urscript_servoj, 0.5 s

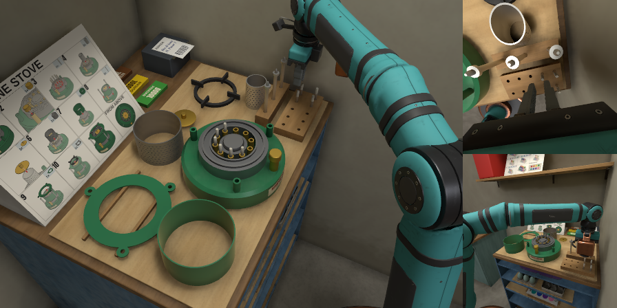R joints 66 12 84 1 84 129, 360 -658 125, 1 0 -100, -25 -97 -1, 17. Camera 366 248 827, 13 -64 -75, -98 -20 0
servoj([1.1471, 0.2120, 1.4590, 0.0112, 1.4672, 2.2482])
rq_move(215)

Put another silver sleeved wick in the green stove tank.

servoj([1.1527, 0.2223, 1.5399, 0.0039, 1.3728, 2.2445])
